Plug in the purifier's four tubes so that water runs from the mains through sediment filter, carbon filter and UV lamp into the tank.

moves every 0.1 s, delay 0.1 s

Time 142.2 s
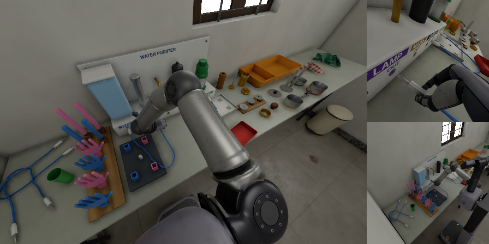C553 R464643353482593532587500548004t514527604i513550606m506538553r491536547e498548313 E471553

R497499504t500510497
R497499504
R497499504
R497499504
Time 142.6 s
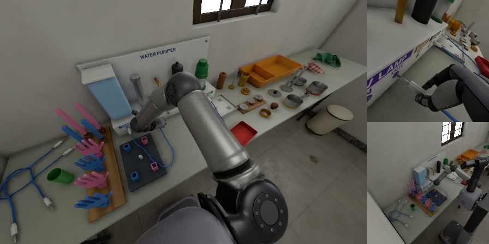C553 R463644355483594531587500549004t513527604i513550606m506538553r491536547e498549314 E471553

hold
hold
R499499500
hold
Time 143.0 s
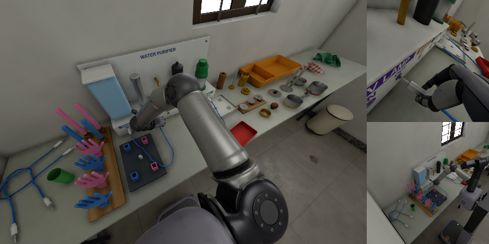C553 R462644356483594531587500549004t513527604i513550606m506538553r491536547e498550314 E471553

hold
R500499499
R499499500
R498499503t501508497i502492497
R497501505501500501500i501492498
R497504505503500502500t500507498i501493498
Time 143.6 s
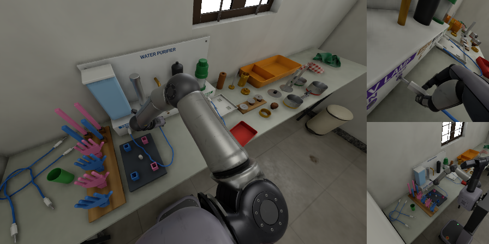C553 R462644357483593531587500549004t513527604i513550606m506538553r491536547e498550314 E471553

R497507503505500503500m500500501
R497508503506500503500t501507498i501491497r500500501
R496510503507500503500t503509498i502490497
R496511504507500503500t503510497i502489496m500500499e490507496
